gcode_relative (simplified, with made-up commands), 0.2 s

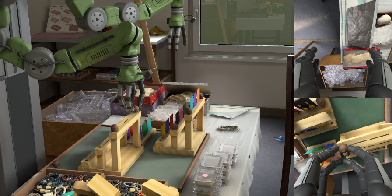R 412 2 183, 0 0 -100, -22 -97 0, 18, tips 18 -16 147, 18 18 147, -18 6 143, -18 -6 143. L 383 668 294, 0 0 -100, 0 -100 0, 126, tips 18 74 147, 18 -74 147, -18 -74 147, -18 74 147. Base. Camera 980 -1340 621, -34 90 -27, 94 35 -3

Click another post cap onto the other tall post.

T1 G91 G1 X0.2 Y0.1 Z-2.4 A0.0 B0.0 C0.0 S21.4
T1 M100 (thumb) 0.0 -6.3 1.8
T1 M100 (index) 0.0 8.0 2.0
T1 M100 (middle) 0.0 4.4 1.1
T1 M100 (ring) 0.0 -4.2 1.1
